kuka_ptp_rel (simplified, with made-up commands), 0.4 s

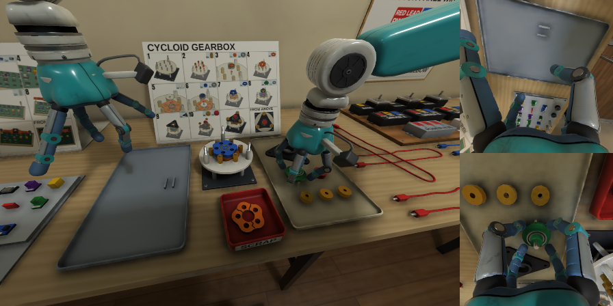R joints 65 54 -85 112 72 -71 30, 388 -214 33, 0 0 -100, 71 70 0, 48, tips 0 -31 123, 31 0 123, 0 31 123, -30 0 123. L joints 74 46 -74 106 -98 85 -51, 428 156 131, 0 1 -100, -57 -82 -1, 62, tips 0 37 123, 96 0 108, 0 -38 123, -95 0 110. Torso joints 460. Base. Head -10 38. Camera 162 -15 286, 77 -14 -62, -18 -98 0

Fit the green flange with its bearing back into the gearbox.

R: PTP_REL {A1 0.00, A2 -0.02, A3 0.00, A4 -0.05, A5 0.02, A6 0.00, A7 -0.04}
R: GRIP(35.4)
R: SET_thumb({thumb_x 0.0, thumb_y 6.0, thumb_z 0.0})
R: SET_index({index_x -6.9, index_y 0.0, index_z 0.1})
R: SET_middle({middle_x 0.0, middle_y -6.5, middle_z 0.0})
R: SET_ring({ring_x 5.1, ring_y 0.0, ring_z 0.3})
L: PTP_REL {A1 0.00, A2 -0.01, A3 0.00, A4 -0.05, A5 0.01, A6 0.00, A7 -0.04}
L: GRIP(61.6)
